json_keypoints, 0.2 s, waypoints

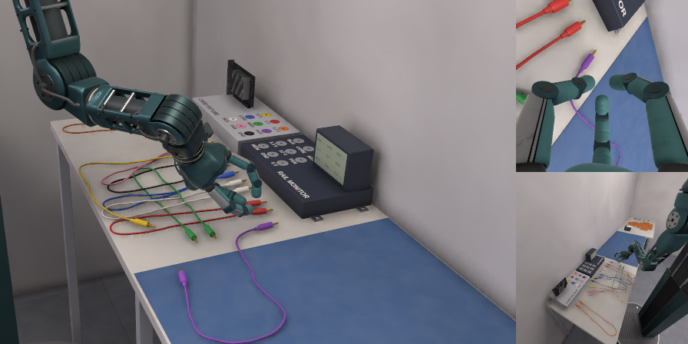R 253 -404 76, 59 -43 -68, -13 -89 44, 22, tips 0 -19 152, 17 10 152, -17 10 153. Base. Camera -589 -1072 677, 71 54 -45, 63 -77 6
{"arm": {"points": [181.8, -352.2, 158.3, 255.3, -385.3, 67.0, 249.8, -422.4, 85.6], "thumb": [0.0, -19.1, 152.1], "index": [16.9, 9.8, 152.4], "middle": [-16.6, 9.6, 152.6]}, "base": [0.0, 0.0, 0.000]}

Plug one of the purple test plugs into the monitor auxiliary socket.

{"arm": {"points": [175.0, -366.9, 142.0, 253.6, -384.3, 50.6, 251.6, -423.5, 66.0], "thumb": [0.0, -18.5, 151.4], "index": [16.5, 9.4, 153.0], "middle": [-17.0, 9.5, 152.7]}}
